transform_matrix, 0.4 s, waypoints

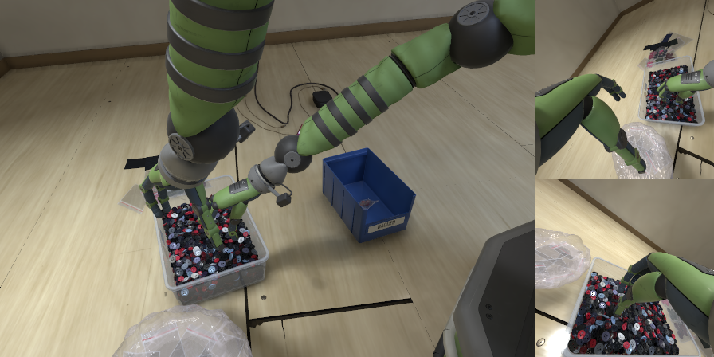R 776 105 127, 18 18 -97, 67 70 25, 27, tips 15 20 147, 24 62 144, 6 62 144. L 700 239 315, 0 0 -100, -100 0 0, 118, tips 15 27 141, 23 -110 144, 6 -110 144. Camera 313 472 738, 52 -59 -62, -78 -63 -6
right matrix: -0.720 0.671 0.177 0.776 0.694 0.696 0.182 0.105 -0.002 0.254 -0.967 0.127; gripper: 0.027; thumb: 0.015 0.020 0.147; index: 0.024 0.062 0.144; middle: 0.006 0.062 0.144
left matrix: 0.001 -1.000 -0.002 0.700 -1.000 -0.001 0.000 0.239 0.000 0.002 -1.000 0.315; gripper: 0.118; thumb: 0.015 0.027 0.141; index: 0.023 -0.110 0.144; middle: 0.006 -0.110 0.144

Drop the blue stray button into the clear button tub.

right matrix: -0.718 0.674 0.171 0.739 0.696 0.696 0.179 0.083 0.002 0.248 -0.969 0.208; gripper: 0.050; thumb: 0.015 0.009 0.146; index: 0.023 0.074 0.144; middle: 0.006 0.073 0.144
left matrix: 0.000 -1.000 -0.001 0.700 -1.000 0.000 0.001 0.239 -0.001 0.001 -1.000 0.315
